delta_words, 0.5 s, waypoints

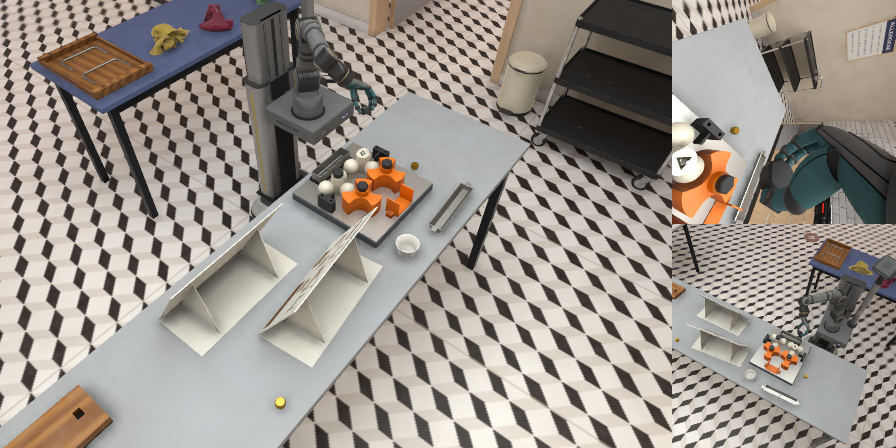R 107 1023 1420, 26 84 -47, 86 2 52, 31, tips 12 17 105, 20 60 106, 5 61 105. Base. Camera 1334, 0 75 66, 100 -1 0

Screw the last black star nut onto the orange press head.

R left 2 down 110 near 5 tipaway 21 tipleft 11 close 15t501513498i499493499m500493498 B500500500
